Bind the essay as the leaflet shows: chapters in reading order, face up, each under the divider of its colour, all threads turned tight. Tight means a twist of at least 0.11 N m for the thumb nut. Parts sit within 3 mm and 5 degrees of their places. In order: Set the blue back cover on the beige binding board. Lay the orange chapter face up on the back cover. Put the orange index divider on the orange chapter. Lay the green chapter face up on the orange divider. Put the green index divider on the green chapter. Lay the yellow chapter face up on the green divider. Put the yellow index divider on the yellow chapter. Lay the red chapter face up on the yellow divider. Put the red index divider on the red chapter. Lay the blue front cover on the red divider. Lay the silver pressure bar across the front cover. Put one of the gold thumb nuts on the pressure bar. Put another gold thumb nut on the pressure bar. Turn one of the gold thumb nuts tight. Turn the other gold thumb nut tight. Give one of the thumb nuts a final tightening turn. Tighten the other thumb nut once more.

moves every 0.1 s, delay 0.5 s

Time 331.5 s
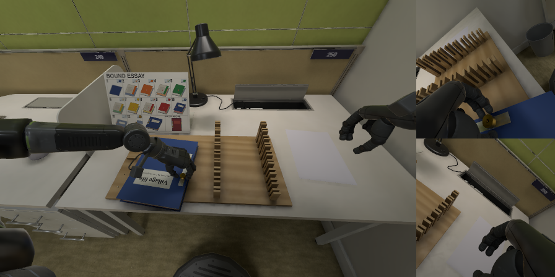C546 R590572316500600500504500600030t515525624i524569625m507569626r490540566l479539559e630567240 L471623322499600500401499483026t515474624i524433625m506432625r490459562l478460556e382544292 E513540

L500499500500463500500
L501499500500458500500r500501501
L501499500501453500500
L501499500501450500500e536510535
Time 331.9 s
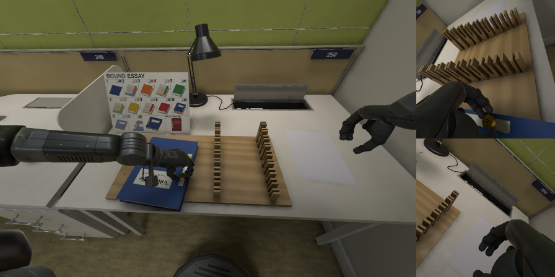C546 R590572316500600500504500600030t515525624i524569625m507569626r490540566l479539559e630567240 L471623322499600500418499443026t515474624i524432625m506432625r490459565l479461559e380546290 E513540

L500499500500449500500
L500499500500449501500
L499500500500449501500e549513530
L500500499499449501500t500499500i500501500m501501500e551498527
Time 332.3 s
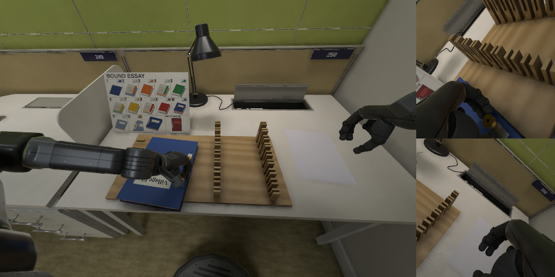C546 R590572316500600500504500600030t515525624i524569625m507569626r490540566l479539559e630567240 L471623322500600500473500404026t515474624i524432625m506432625r490460566l479461559e386552296 E513540

L500500499499449501500i499500500m501500500e550481523
L499499499499450502500t501494499i499502500m500502500r500500499l500500499e546471517
L499499499499457502500t500498500i500503500m500503500r500499500l501500500e536472511
L499498499500468501500t500497500i500504500m500504500e523480506
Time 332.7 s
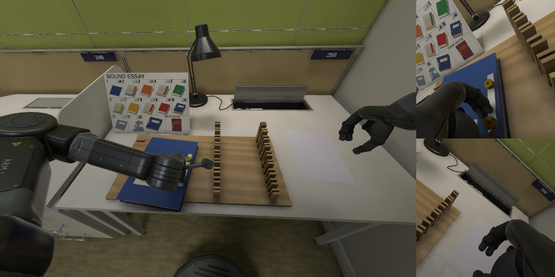C546 R590572316500600500504500600030t515525624i524569625m507569626r490540566l479539559e630567240 L471623323501600500538500407026t515474624i524432625m506432625r490460566l479461559e404557310 E513540

L499499499500482500500t500503500i500504500m500504500r500500501l500500501
Lt500499500i500499500m499500500
L498499500499499500500t501491498i500503499m500503499r500500498l500499498
Lt502484496i499505498m500505498r500500497l501500497
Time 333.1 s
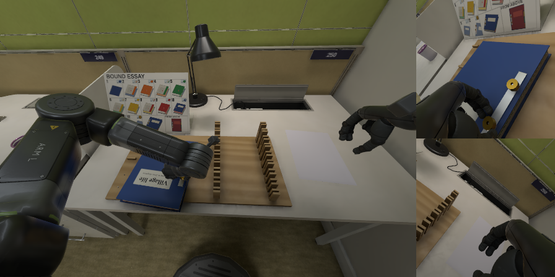C546 R590573316500600500504500600030t515525624i524569625m507569626r490540566l479539559e630567240 L471623323500600500589500454021t515471624i523434625m506434625r490460566l479461559e422549318 E513540

L499499499t502483495i499507498m500506497r500500497l501500497
L499499500500501500500t502483495m500505498r500500497l501500497
L498499500500509500500t502482494i499507498m500506497r500500497
L498499500500521500500t502481494i499508498m500507498r500500497l500500498
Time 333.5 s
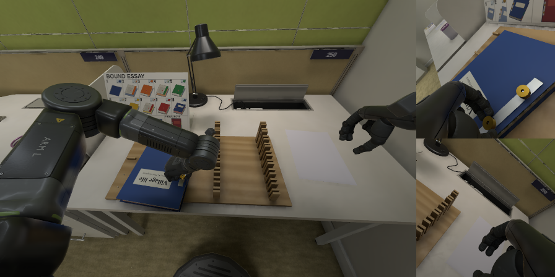C546 R590572316500600500504500600030t515525624i524569625m507569626r490540566l479539559e630567240 L471623322500600500595500468017t515470624i523438625m506438624r490460565l479461559e424546318 E513540

L498499500500534500500t502482494r500500497l500500498e488489496
L498499500500545500500m499506498l500499498
L498499500500550500500t501484495i499506498m499505498r500499497l500499498e472485489
L498499500500551500500t501486495m500504498l500499498
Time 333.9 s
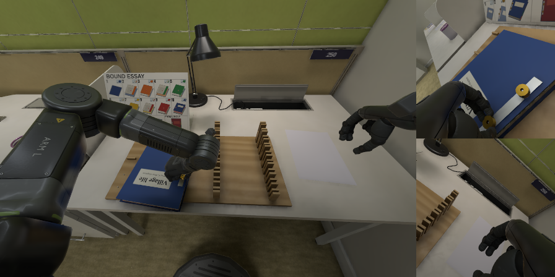C546 R590572316500600500504500600030t515525624i524569625m507569626r490540566l479539559e629567240 L471623322500600500592500460014t515468624i523439624m506440624r490460561l479461555e424546318 E513540

L499499499500552500500t500487496i499505498m500502499r500499498e452498479
L499499499500553499500t500488496r500499499l500499499e440512469
L499499499500552499500t500489497i499505499r500499499e439518462
L498499500501551499500t500488497r500499499l500499499
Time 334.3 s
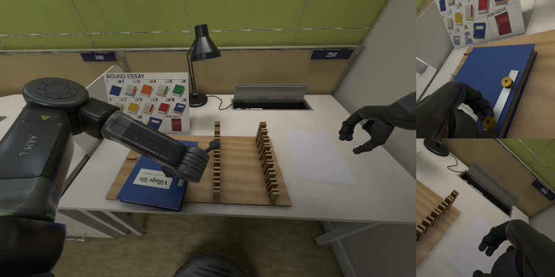C546 R590572316500600500504500600030t515525624i524569625m507569626r490540566l479539559e629567240 L471623323500600500556500417013t516468624i523439625m506441624r490460559l479460553e416541315 E513540

L499499500501551499500m500504499r499499499
L499499499500548500500i499507498r499499499
L499500499500540499500
Re500500499 L499500500500531499500t499491497e497483493
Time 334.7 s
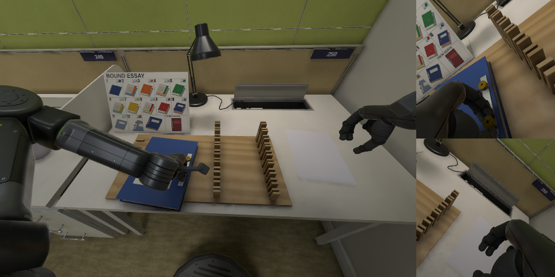C546 R590572316500600500504500600030t515525624i524569625m507569626r490540566l479539559e630567240 L471623322499600499485499401014t516468624i523438625m506440624r490458557l478459551e394544303 E513540

L499499499500524499500t499492498i500506499m500503499
L500499499500522499500i500505499
L499500499500521500500t499495498m500502499e510482505
L499499500501521500500t499496499i499503499m500501500l500500501e507490504
